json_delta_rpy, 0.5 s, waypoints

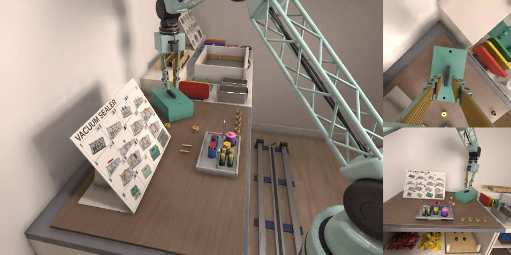R 730 -656 159, -1 1 -100, -76 -65 0, 32. Base. Camera 383 480 674, 17 -82 -55, -98 -22 2

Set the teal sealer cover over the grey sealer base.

{"arm": {"position": {"x": -0.2, "y": -0.3, "z": -42.5}, "rotation": {"roll": -0.4, "pitch": -0.6, "yaw": 0.5}}, "base": {"forward": 0.0, "left": -0.1, "turn_left": 0.0}}
